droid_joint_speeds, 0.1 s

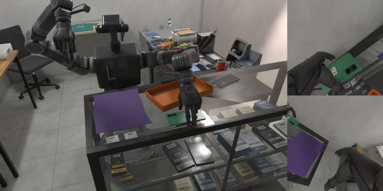R joints 156 36 -88 81 -77 104 -133, 457 -183 244, 0 0 -100, 100 0 0, 96, tips 15 -12 123, 23 106 124, 6 106 125, -10 40 66, -21 39 60. L joints 126 34 -98 63 86 -74 33, 694 260 27, 0 0 -100, -100 -7 0, 96, tips 15 12 123, 23 -106 124, 6 -106 125, -10 -40 66, -21 -39 60. Torso joints 161. Base. Camera 1370 20 586, -84 9 -54, 13 99 -5

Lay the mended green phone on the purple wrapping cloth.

[0.00, 0.00, 0.00, 0.00, 0.00, 0.00, 0.00, 0.00, 0.000, 0.000, 0.000, 0.000, 0.000, 0.000, 0.000, 0.000, 0.000, 0.000, 0.000, 0.000, 0.000, 0.000, 0.000, 0.00, 0.00, 0.00, 0.00, 0.00, 0.00, 0.00, 0.00, 0.001, -0.037, 0.009, 0.001, 0.071, 0.010, -0.001, 0.040, 0.000, 0.000, 0.000, 0.000, 0.000, 0.000, 0.000, 0.000, 0.000, 0.000, 0.00]
